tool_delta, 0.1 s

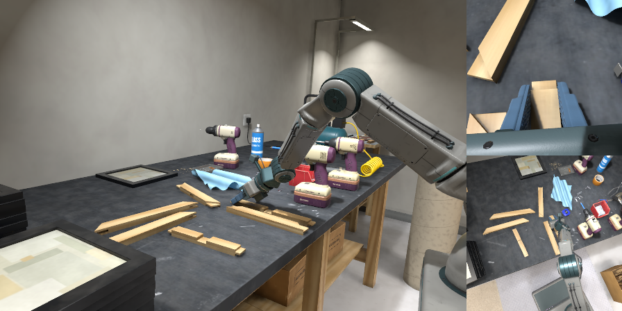R 29 382 1116, -61 63 47, 61 -1 80, 30. Base. Camera 402, 1 20 98, 100 -3 0

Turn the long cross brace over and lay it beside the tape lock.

R510500491499497500497
